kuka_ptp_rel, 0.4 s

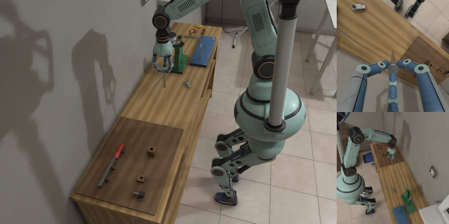R joints -9 9 106 -1 56 -83, 422 68 281, 0 1 -100, -5 100 1, 20, tips 0 -18 147, 17 9 147, -15 9 146. Torso joints 246. Base. Camera 89 1068 1018, 22 -68 -70, -96 -28 -2

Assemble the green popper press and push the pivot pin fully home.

PTP_REL {A1 12.45, A2 -0.77, A3 -2.94, A4 2.32, A5 3.60, A6 -13.55}
GRIP(5.4)
